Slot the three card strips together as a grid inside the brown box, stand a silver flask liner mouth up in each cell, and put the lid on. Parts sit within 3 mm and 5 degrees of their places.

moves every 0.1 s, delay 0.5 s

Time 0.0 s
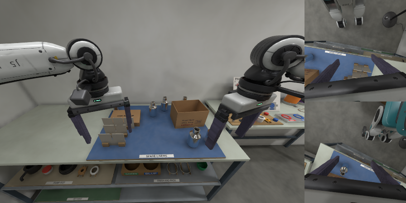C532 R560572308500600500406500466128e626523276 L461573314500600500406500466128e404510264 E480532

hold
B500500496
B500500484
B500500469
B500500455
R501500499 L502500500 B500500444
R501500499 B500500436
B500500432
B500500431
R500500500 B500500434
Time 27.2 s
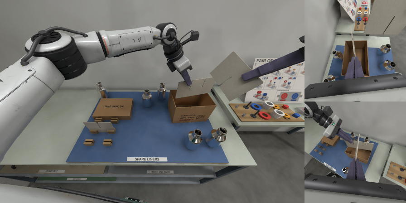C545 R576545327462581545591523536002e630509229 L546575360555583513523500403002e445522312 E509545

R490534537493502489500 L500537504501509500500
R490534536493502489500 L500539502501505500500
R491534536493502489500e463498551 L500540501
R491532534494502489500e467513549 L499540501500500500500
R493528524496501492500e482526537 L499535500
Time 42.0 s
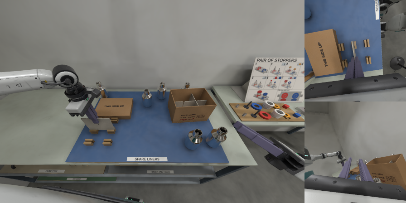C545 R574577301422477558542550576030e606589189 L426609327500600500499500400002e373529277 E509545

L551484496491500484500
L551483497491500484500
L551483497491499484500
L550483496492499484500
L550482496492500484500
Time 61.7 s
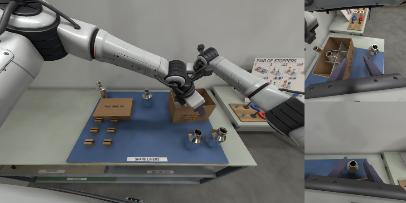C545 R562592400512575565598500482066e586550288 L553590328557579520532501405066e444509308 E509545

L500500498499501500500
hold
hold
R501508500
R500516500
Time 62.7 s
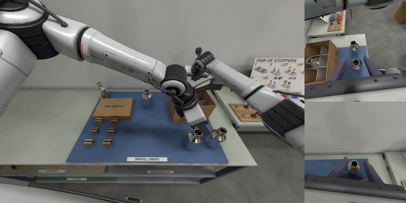C545 R562595401512574566598500482066e585551288 L551589308558582504507500400066e441508308 E509545

hold
hold
R500500500500501500463
hold
R500500500500500500500
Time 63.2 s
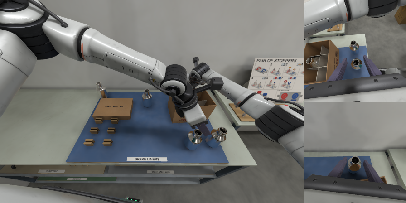C545 R562607401512574566598500482066e584556287 L551589308558582504507500400066e441508308 E509545

R500499500
hold
hold
hold
hold
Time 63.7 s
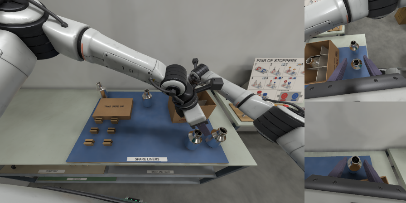C545 R562607401513574566598500481066e583557288 L551589308558582504507500400066e441508308 E509545

hold
R500500500500500500490
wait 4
R500488500 L500506500
R500474500 L500511500
R500460500 L500512500
R501453498 L500509500
R503449495 L500505500
R504449491
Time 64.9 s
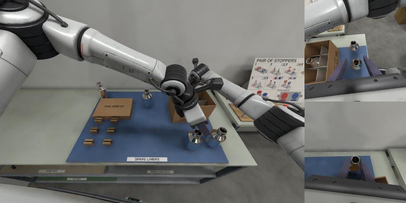C545 R562607401512574566598500481035e583556288 L551589308558582504507500400066e441508308 E509545

R506451487
R509454482
R513462474
R518472466
R521485460
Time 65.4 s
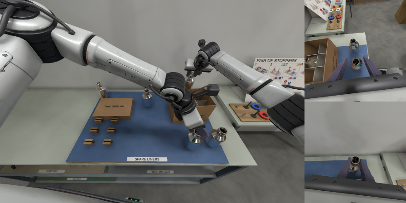C545 R562583399512574566598500481035e586547289 L551594308558582504507500400066e443510309 E509545

R521497459
R515510471
R508517485
R503513495
hold
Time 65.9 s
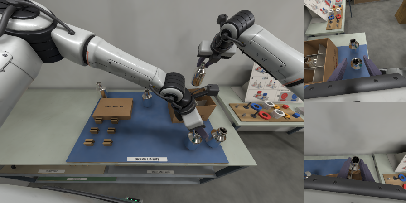C545 R569562385512574566598500482035e598539283 L551594308558582504507500400066e443510309 E509545

hold
R499508498 L499508500
R498516497 L499516500
R499522499 L499522500
R500523500 L499523501
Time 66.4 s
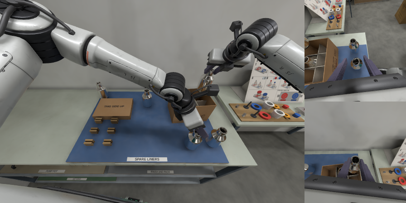C545 R575566374512574566598500481035e610543274 L551594308558582504507500400066e442510309 E509545

R501524502 L499521501500500501500
R503523505 L500516500500500501463
R503523504 L500509500500500500500
R500525501
R500531499
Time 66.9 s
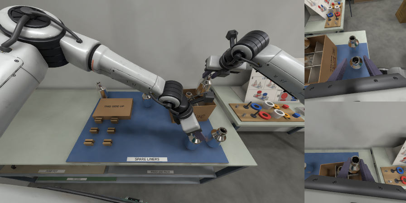C545 R575574373513574566598500481035e610546273 L550602308557582504507500400066e444513310 E509545

R500539498
R500540498 L500500500
R499535499
R499524499
R500514499 L500500500500500500490
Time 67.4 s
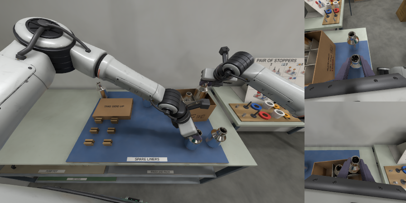C545 R575587375512574566598500481035e611552272 L550607308557582504507500400035e445517311 E509545

R500505500
R500501500
hold
hold
hold
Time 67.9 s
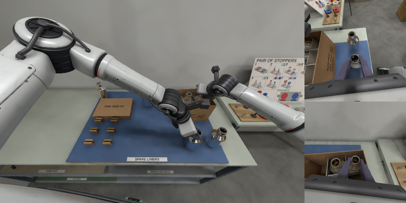C545 R575605374513574566598500481035e610560269 L550607308557582504507500400035e445517311 E509545

hold
R500501499500500500510
R500501499500500500507
hold
hold
R500500501
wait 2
